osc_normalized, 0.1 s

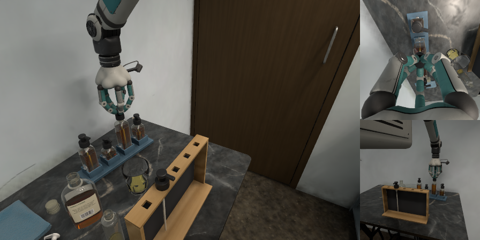R 755 4 193, 0 0 -100, -50 87 0, 16, tips 0 -15 146, 14 -5 146, 10 13 146, -10 14 146, -16 -4 146. Base. Camera 221 346 518, 53 -67 -53, -78 -62 0

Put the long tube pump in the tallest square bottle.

[-0.003, 0.000, 0.016, 0.000, 0.000, 0.036, 0.99, 0.000, -0.011, 0.006, 0.013, -0.003, 0.007, 0.006, 0.010, 0.006, -0.007, 0.009, 0.006, -0.010, -0.004, 0.007, 0.000, 0.000, 0.000]
